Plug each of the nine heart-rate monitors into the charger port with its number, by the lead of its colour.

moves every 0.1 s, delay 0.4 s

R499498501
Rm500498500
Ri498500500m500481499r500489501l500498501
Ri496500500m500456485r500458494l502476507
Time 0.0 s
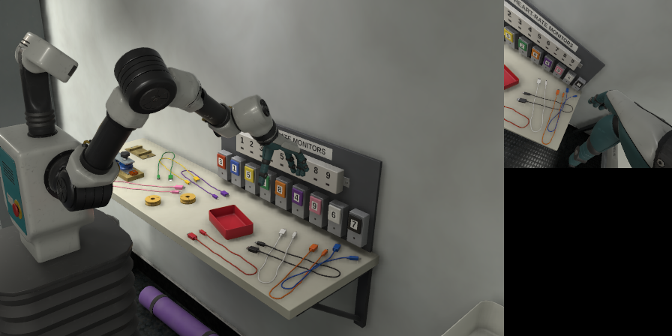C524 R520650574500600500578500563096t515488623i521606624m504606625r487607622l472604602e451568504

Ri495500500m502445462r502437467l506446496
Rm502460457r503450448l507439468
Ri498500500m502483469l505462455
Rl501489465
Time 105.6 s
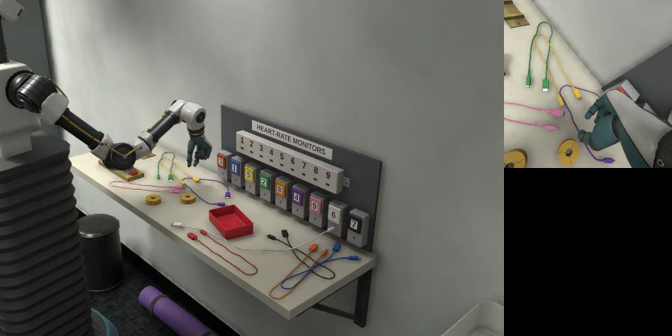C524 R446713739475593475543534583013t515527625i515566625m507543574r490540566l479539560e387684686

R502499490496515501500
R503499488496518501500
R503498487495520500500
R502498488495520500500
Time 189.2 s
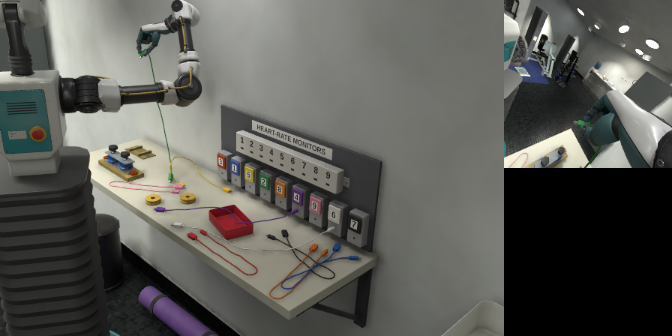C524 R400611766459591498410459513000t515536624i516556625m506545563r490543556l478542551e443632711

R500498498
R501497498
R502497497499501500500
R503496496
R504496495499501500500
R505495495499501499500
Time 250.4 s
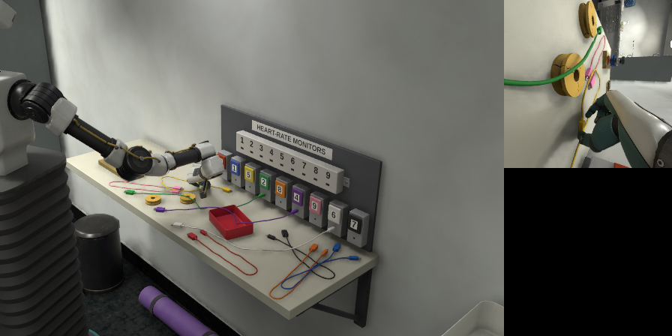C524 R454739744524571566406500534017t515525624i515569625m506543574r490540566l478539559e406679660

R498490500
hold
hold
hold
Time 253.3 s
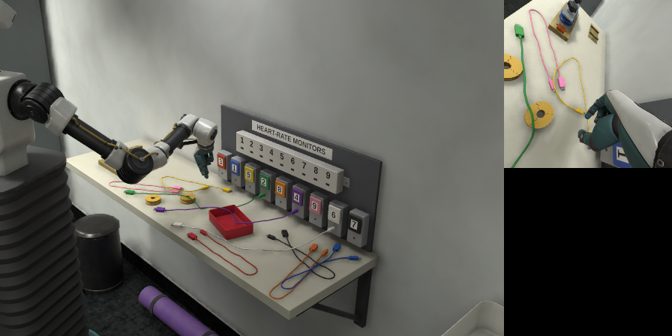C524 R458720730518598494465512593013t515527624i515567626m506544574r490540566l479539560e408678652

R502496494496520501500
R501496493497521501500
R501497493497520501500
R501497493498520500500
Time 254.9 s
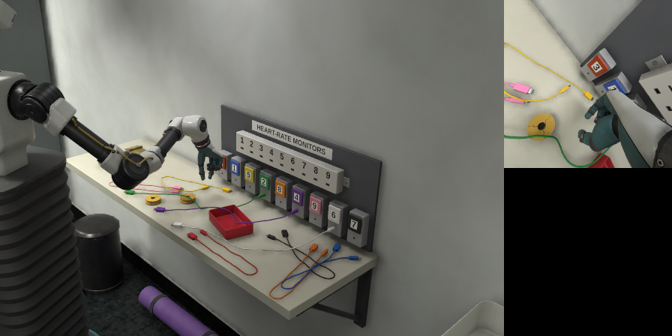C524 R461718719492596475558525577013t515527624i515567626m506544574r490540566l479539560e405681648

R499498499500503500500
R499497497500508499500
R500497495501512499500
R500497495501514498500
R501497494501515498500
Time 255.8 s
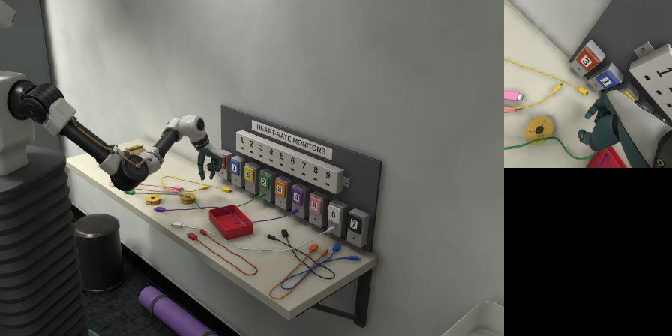C524 R461717717490597478573523564013t515527624i515567626m506544574r490540566l479539560e404682647

R501497492503519496500
R500497492504519496500
R500497493504519495500
R500497492505519495500
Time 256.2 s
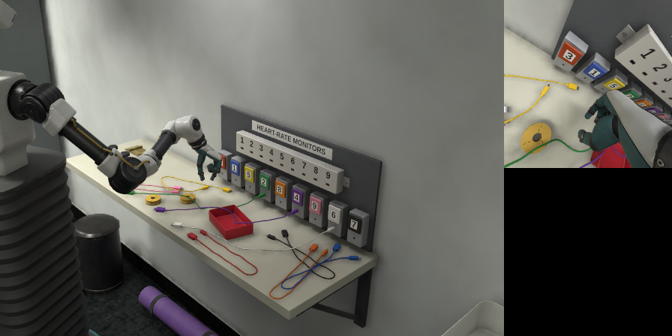C524 R462717714489598484588517544013t515527624i515567626m506544574r490540566l479539560e403683645

R500498492505519495500
R500497492506518494500
R500497493506518494500
R500498492507518494500
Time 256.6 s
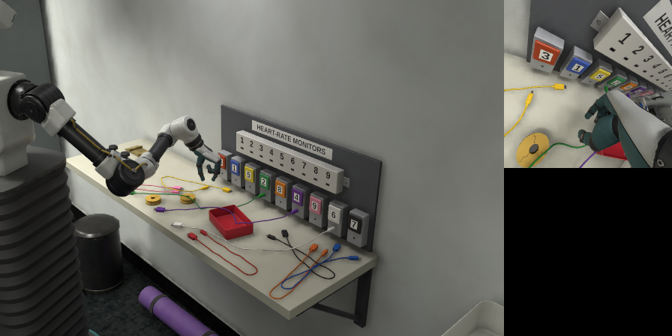C524 R463716712491599492598510520013t515527624i515567626m506544574r490540566l479539560e402684643

R500497492507518494500
R499497492507517493500
R499497493508517493500
R499498492508517493500
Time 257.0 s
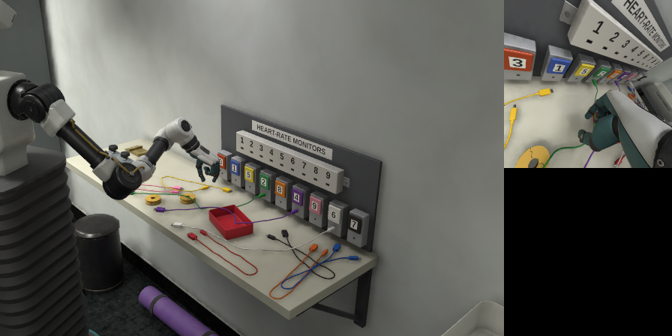C524 R463716709498600502600502495013t515527624i515567626m506544574r490540566l479539560e400686640

R500498492509516494500
R500498493509516493500
R499498493509516493500
R499498493509516493500
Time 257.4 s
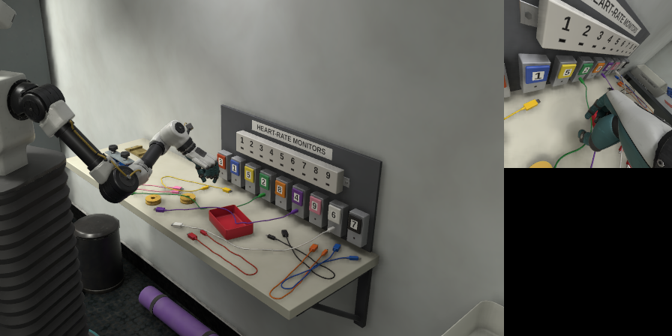C524 R464715706510599512596494471013t515527624i515567626m506544574r490540566l479539560e397687638

R499497493510515493500
R499498492511516492500
R499499492511515492500
R499498492511515492500
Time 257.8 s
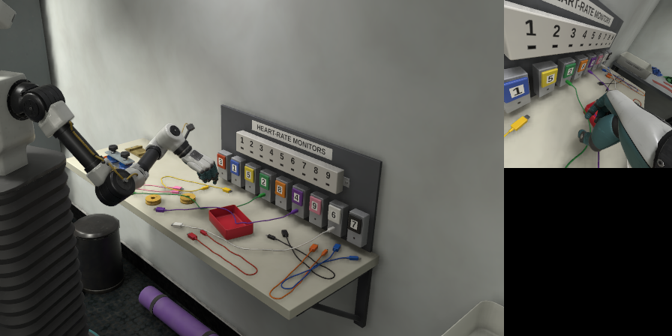C524 R464715703522595521586491450013t515527624i515567626m506544574r490540566l479539560e395689636

R500498493510514493500
R499498494509512493500
R499498495507509494500
R499498497505506496500
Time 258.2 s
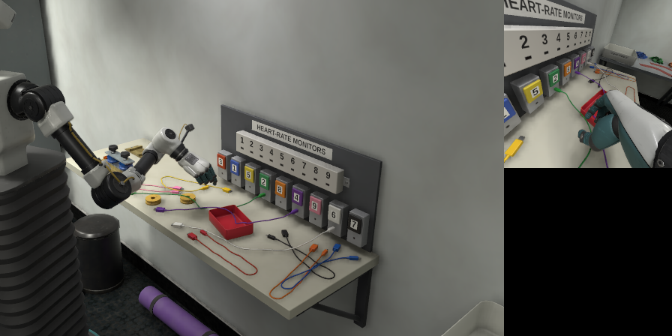C524 R465714700538588528572491431013t515527624i515567626m506544574r490540566l479539560e392691635

hold
hold
hold
hold
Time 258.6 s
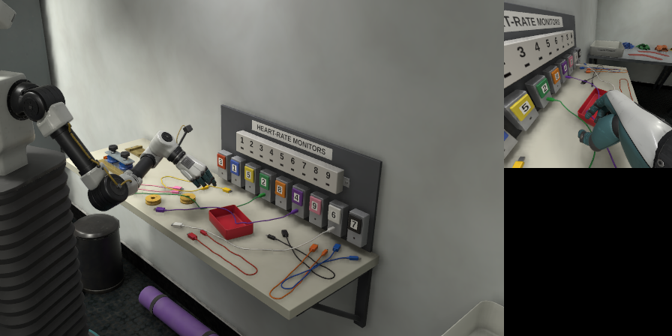C524 R466714698550581531560494420013t515527624i515567626m506544574r490540566l479539560e390692634

hold
hold
R499499501
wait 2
R499498501
hold
B503502499
B511508497
B522516494
B533524492
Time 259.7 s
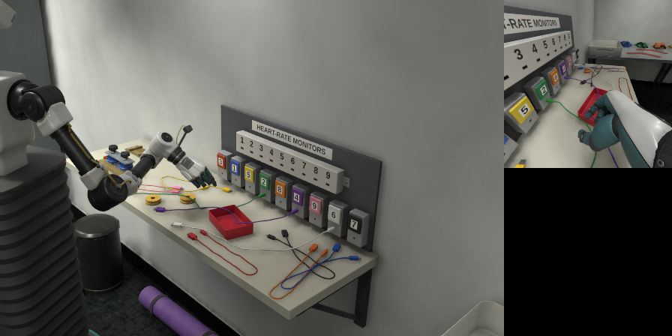C524 R466714698551580532559495419013t515527624i515567626m506544574r490540566l479539560e389693634

B541529490
B544532490
B542530490
B536525491
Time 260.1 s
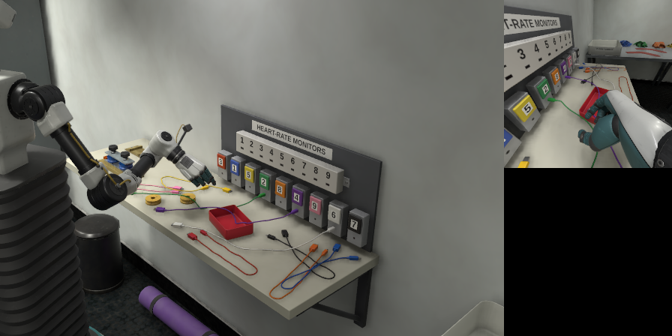C524 R465714701551580531558495418013t515527624i515567626m506544574r490540566l479539560e388693638

B525517493
B512509497
hold
hold
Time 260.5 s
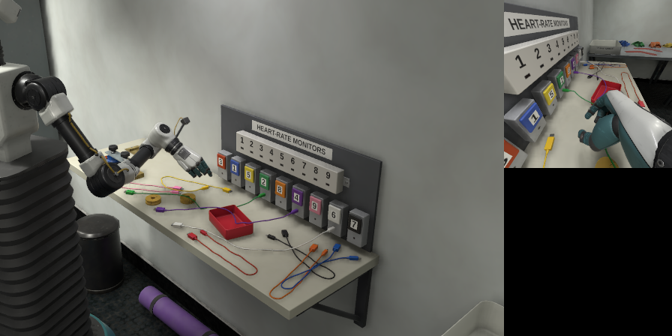C524 R460714720552580529555494417013t515527624i515567626m506544574r490540566l479539560e382693657

hold
hold
hold
hold
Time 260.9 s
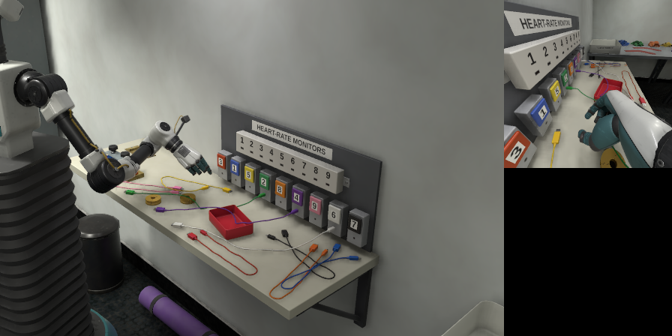C524 R460714723552580529555495416013t515527624i515567626m506544574r490540566l479539560e381692662

hold
hold
hold
hold
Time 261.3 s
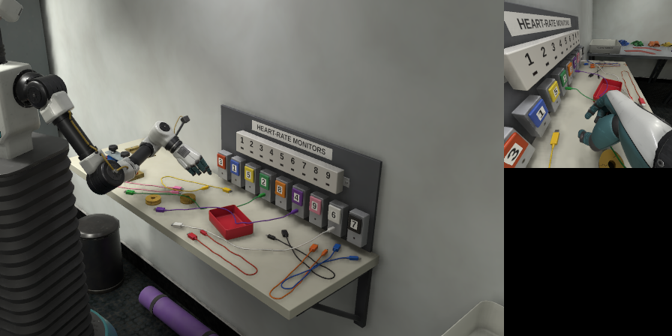C524 R460714723552580529555495416013t515527624i515567626m506544574r490540566l479539560e380693663

R496505497499501501500
R494513495498501503500
R496522497499501505500
R501524501500501506500
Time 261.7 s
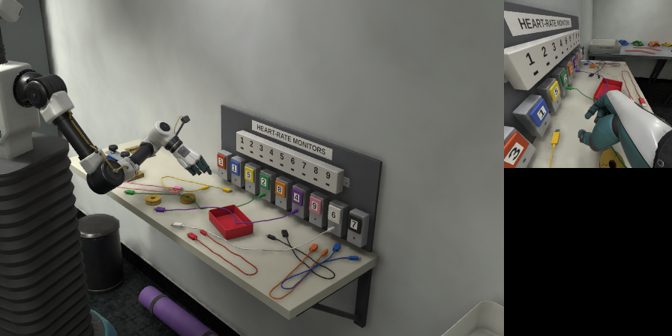C524 R460714723552580529555495416013t515527624i515567626m506544574r490540566l479539560e381693663

R505522503501502505500
R506515504501501504500
R503507503
R500501502501500501500
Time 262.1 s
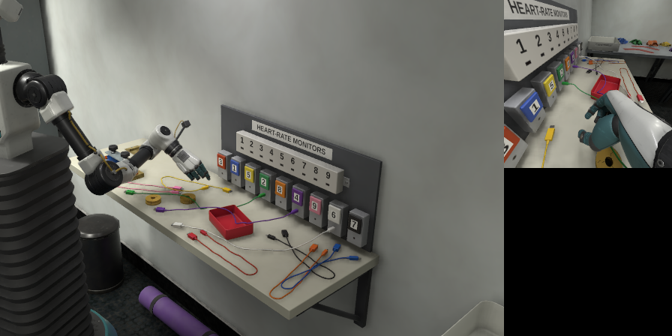C524 R459720722549583527554496416013t515527624i515567626m506544574r490540566l479539560e379693663

hold
hold
hold
R497503511500499500500
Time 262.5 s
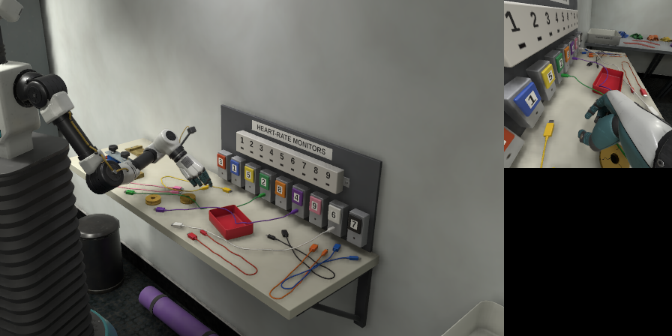C524 R461726723545585528553500415013t515527624i515567626m506544574r490540566l479539560e379694666

R493507523500497500500
R490510532500495500500
R489511535499495499500
R489513534499495499500
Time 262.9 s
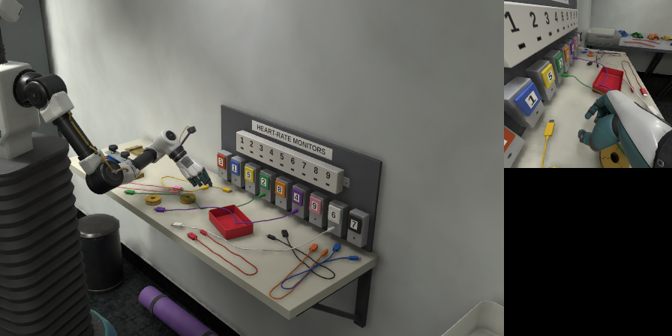C524 R461726723545585528553500415013t515527624i515567626m506544574r490540566l479539560e379694666

R490514530500496500500
R493515519501497500500
R496516509
R498516502
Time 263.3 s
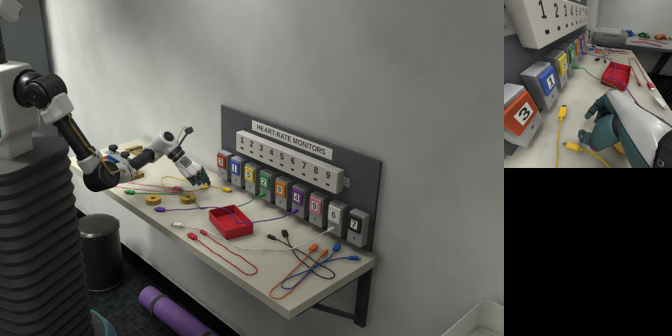C524 R458730734544585530557500418013t515527624i515567626m506544574r490540566l479539560e373699677

R499513500
R499507500
hold
hold
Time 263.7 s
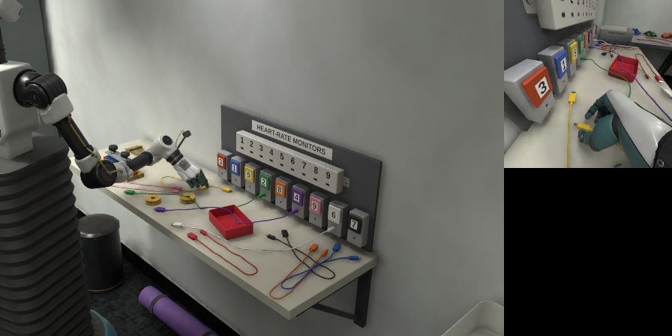C524 R455738743542585532561500420013t515527624i515567626m506544574r490540566l479539560e368701685

hold
R499499500t500504501i501494500
R499498500t500504500
Rt500505500i501493500
Rt499506500i500494500
Ri500494500
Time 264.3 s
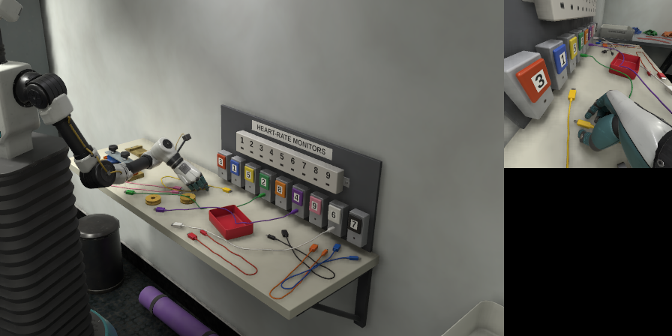C524 R455740743542585532561500420013t515527624i515567626m506544574r490540566l479539560e368701686

Rt499505500i500493500
Rt500506498i501493498l500500499
Rt501518493i503482492m500500497r500500497l500500498
Rt502525490i504476488l501500497
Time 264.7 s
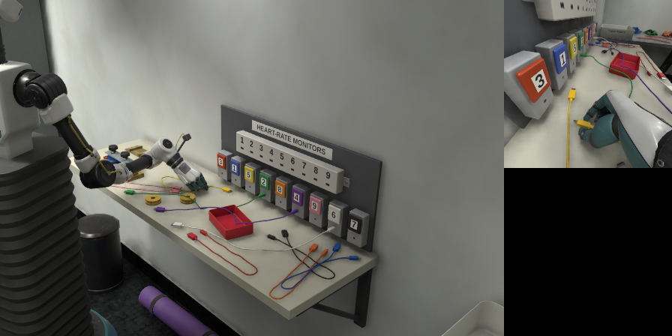C524 R455740743542585532561500420004t516532625i516559626m506544574r490540566l479539560e368701686

Rt502516494i503485493m500500497r500500497
Ri502486494m500500497r500500497l501501497
R499498500t502515495m500500497r500500497
Rt502514495i502485494m500500497r500500497l500500498
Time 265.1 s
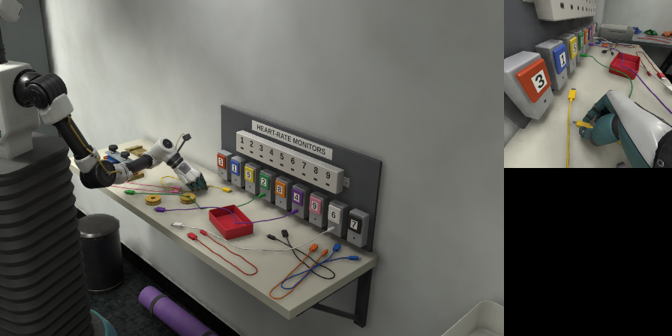C524 R455740743542585532561500420001t515534625i516556626m506544574r490540566l479539559e368701686

Rm500500497r500500497l500500498
hold
R497491500500500499500m500500497r500501497l500501498
R493478499499501496500
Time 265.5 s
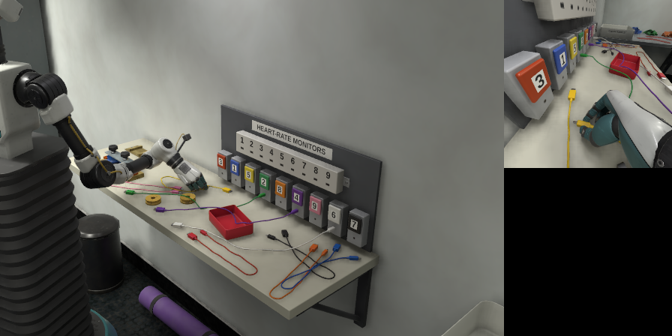C524 R455740743542585532561500420000t515535624i516556625m506544570r490540562l479540556e368701686

R489464498500503494500m500500497l500501498
R485455498501504493500r499501499
R483449498503504492500t502518494i503482493m500501498l500501499
R482445498504505492500t503521492i504479491r499501499
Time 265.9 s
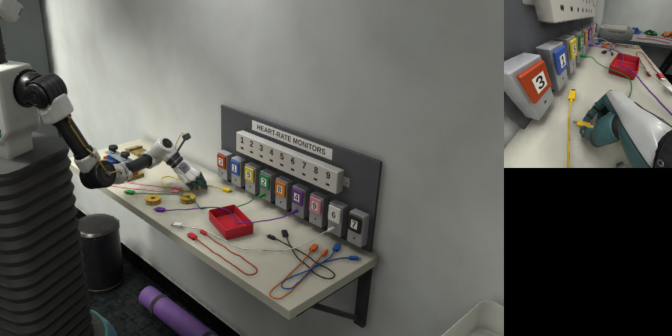C524 R455738743543584532561500420000t515535624i516556625m506544566r490541558l479540553e368701686

R483444499506504492500t504524491i505476489r500501499
R483443501509504492500t504527489i505473487r500502499
R484444504511503493500t504529487i506471485
R486443507513501493500t504530485i506469483
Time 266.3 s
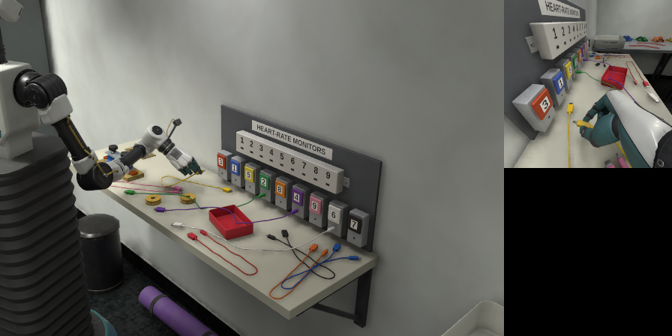C524 R449720742553579532556495417000t515535624i516556626m506545563r490542557l478541551e365702684

R487444510514500494500
R487444512515499494500t504523490i505475488m500500499
R487445514517497495500t503515495i503483493r500500499l500501499
R487446516518496495500t503513496i503485494
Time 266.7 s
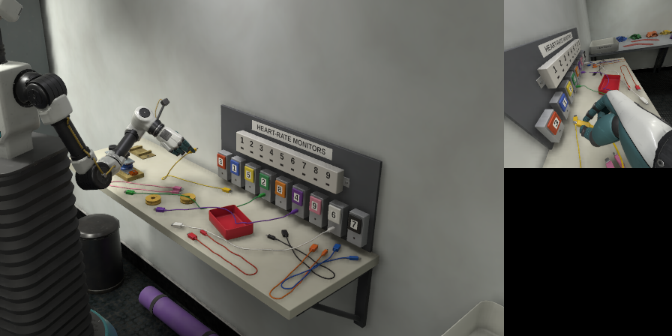C524 R444701742561570537552499414000t515536624i516556626m506545563r490543556l478542551e364703686

R487446518519494496500i502485494
R486448519519493497500
R486452520518492498500t503516494i501484493
R485453522518491498500t503515495i502486494r500500501
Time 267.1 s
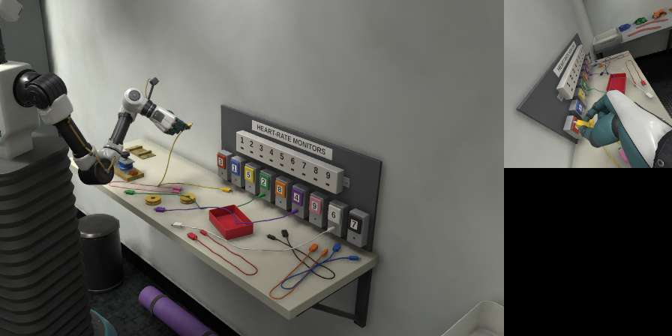C524 R439676748566553553554515417000t515535624i518556626m506545562r490543555l478542551e364701693

R485455523517490498500
R484457524517488499500
R483459525516487499500
R482460527515486499500
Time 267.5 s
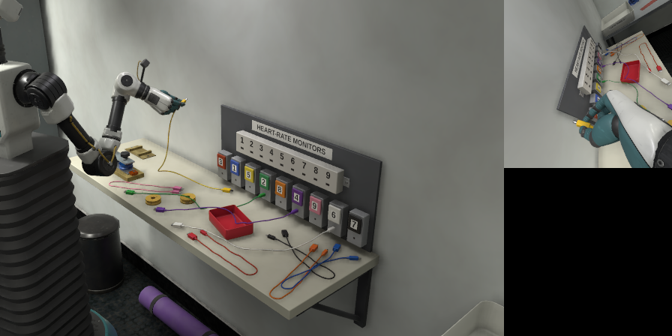C524 R434655757562535571563533429001t516535624i516556625m506545562r490543555l478542550e365698705

R481462528514486499500t502516495i503484494m500500501
R479462529514485500500t502515495i502486495
R478464530513484500500
R477466530512483500500i502485494
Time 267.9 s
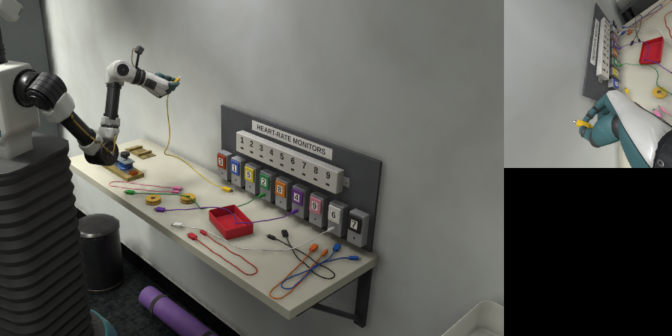C524 R428640766551518584572545447001t516535624i516556625m506545562r490543556l478542550e364693717

R475469531511482500500t503516495i503483494l501499501
R474470531510482500500t503519493i504480492
R473472532509482500500t503522492i504477490
R472474533509481501500t504525490i505474488
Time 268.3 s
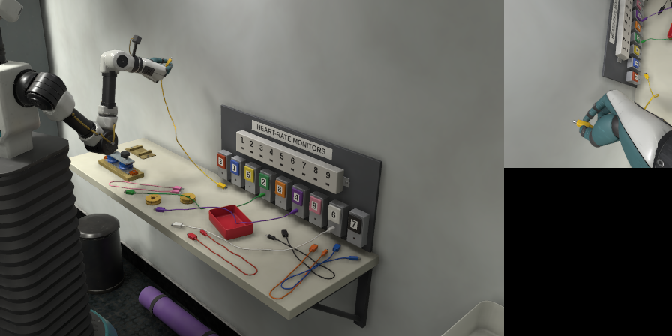C524 R419623780530499595581553475001t516535624i516557626m506545563r490543556l478542550e361687728

R471475535508481501500t504528487i505472485
R471478536507481502500t505531486i506469483
R470480537506481502500
R469482538505480503500
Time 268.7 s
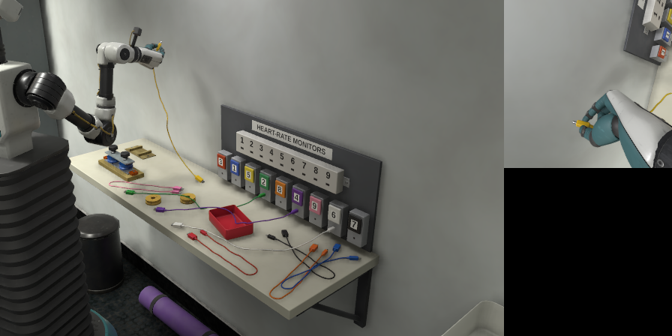C524 R408611793506486599584555503000t516535624i517556626m506545563r490543556l478542551e359681736

R469483538504480504500t505531485
R469485537504480505500
R470487536503481505500
R472489532503483505500
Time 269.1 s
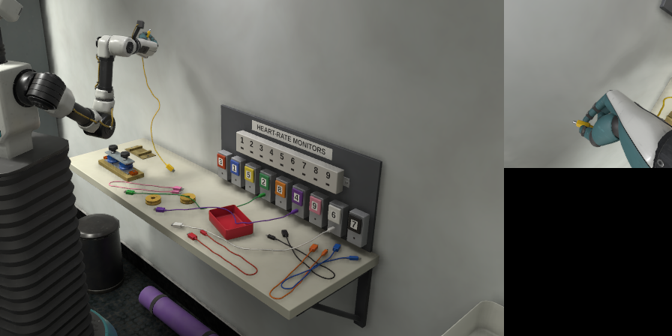C524 R396602808480476595578555530000t516535624i516556625m506545563r490543556l478542551e357675742

R474490527502485505500
R476492523502487505500
R483493515501491504500
R491496507t504527488i506472486r500500499
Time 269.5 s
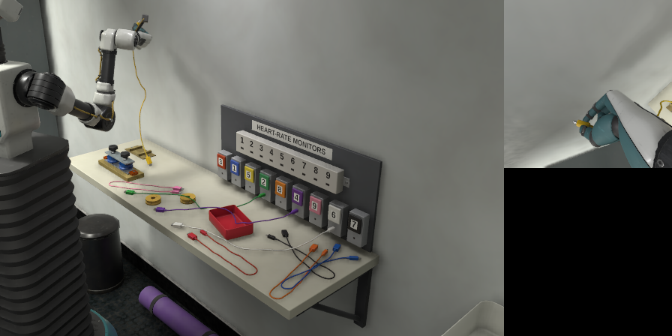C524 R384597823458470586563558552000t516536624i516556626m506545563r490543556l478542551e356669746

Rt503519493i504480491m500500499l500501499
R499499499500500500500t503513495i503485494
hold
Rt502514495
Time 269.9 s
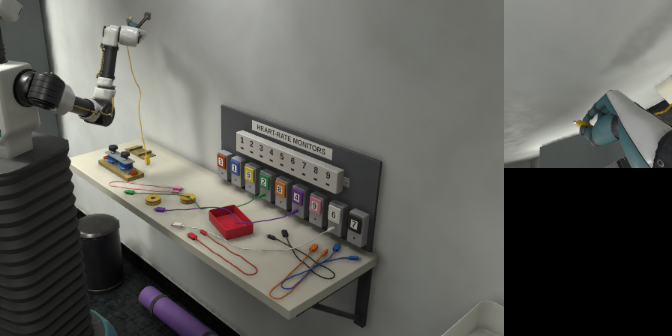C524 R376594831447465577550561562000t516536624i516556626m506545563r490543556l478542551e356665749

hold
hold
hold
R506498488501503497500
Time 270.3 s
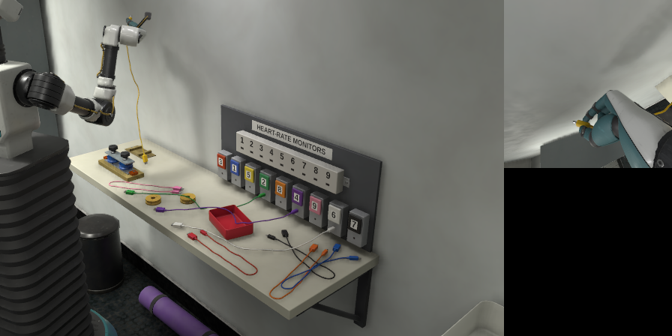C524 R376594831447464577550561562001t516535624i517556626m507545562r490543555l478542550e356665749

R515499476502506495500
R524500464503510492500
R528502459503512491500
R531505456502515489500
